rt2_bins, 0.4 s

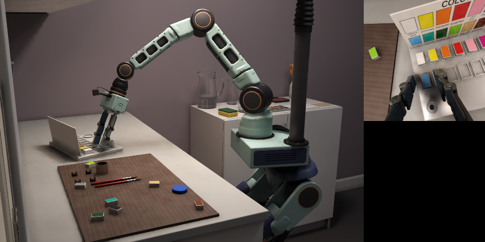R 630 -25 55, 37 21 -90, 52 -86 1, 43. Base. Camera 534 1446 482, -14 -96 -24, -99 15 -1

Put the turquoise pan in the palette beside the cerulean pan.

0 124 176 146 142 148 96 176 128 128 128
